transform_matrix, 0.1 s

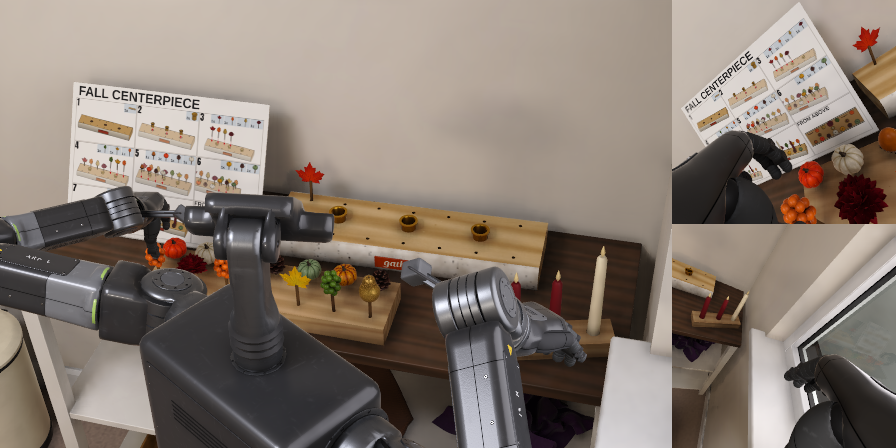R 186 -261 460, 0 0 -100, 100 0 0, 96, tips 15 -12 123, 21 106 124, 4 106 125, -13 107 122, -28 104 102. L 238 599 151, 13 13 -98, -72 -66 -19, 52, tips 15 -14 125, 24 -80 126, 7 -80 125, -10 -40 66, -21 -39 59. Base. Camera -560 -802 1446, 51 58 -63, 72 -69 -6
right matrix: 0.000 1.000 0.001 0.186 1.000 0.000 0.002 -0.261 0.002 0.001 -1.000 0.460; gripper: 0.096; thumb: 0.015 -0.012 0.123; index: 0.021 0.106 0.124; middle: 0.004 0.106 0.125; ring: -0.013 0.107 0.122; little: -0.028 0.104 0.102
left matrix: 0.677 -0.725 0.130 0.238 -0.736 -0.664 0.133 0.599 -0.011 -0.186 -0.983 0.151; gripper: 0.052; thumb: 0.015 -0.014 0.125; index: 0.024 -0.080 0.126; middle: 0.007 -0.080 0.125; ring: -0.010 -0.040 0.066; little: -0.021 -0.039 0.059
base: 0.000 0.000 0.000

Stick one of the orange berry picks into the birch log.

right matrix: 0.000 1.000 0.000 0.186 1.000 0.000 0.002 -0.261 0.002 0.000 -1.000 0.460
left matrix: 0.683 -0.718 0.137 0.229 -0.731 -0.669 0.134 0.604 -0.005 -0.191 -0.981 0.144; thumb: 0.015 -0.014 0.124; index: 0.024 -0.079 0.126
